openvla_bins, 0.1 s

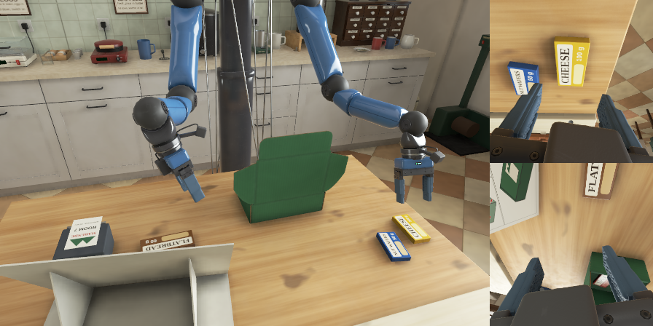R -137 71 813, 35 83 43, -48 -23 85, 78. L 512 105 949, 7 99 12, 100 -8 5, 73. Base. Camera 683, 2 -85 -52

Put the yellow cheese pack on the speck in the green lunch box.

111 142 134 136 131 142 212 128 138 133 128 121 127 199 128 128 128
